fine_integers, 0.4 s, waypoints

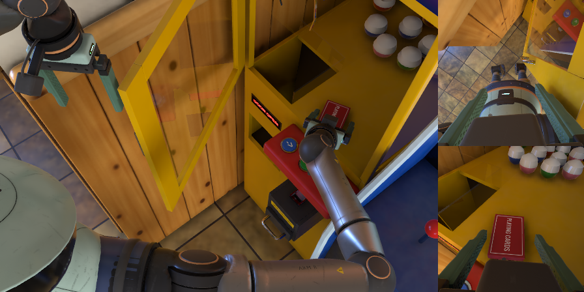R 549 -476 943, 74 -25 -62, -32 -95 1, 80. L 282 -37 1351, 0 0 -100, 0 -100 0, 80. Camera -86 -321 1941, 46 11 -88, 14 -99 -5
54901,-47565,94268,26716,-4285,12844,8000,28201,-3731,135050,31408,-11,4,8000

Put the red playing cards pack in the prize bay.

55814,-47372,91819,26715,-4284,12858,4000,28201,-3724,135056,31408,-9,3,8000
